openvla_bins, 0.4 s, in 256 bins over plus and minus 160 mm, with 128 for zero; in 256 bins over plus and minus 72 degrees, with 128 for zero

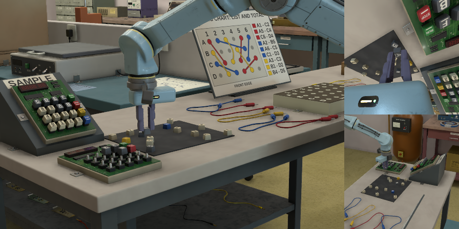R -68 26 1350, 2 98 22, -92 10 -38, 15. Camera 1259, -2 -97 -23

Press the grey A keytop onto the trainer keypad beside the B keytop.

97 135 84 129 200 144 0
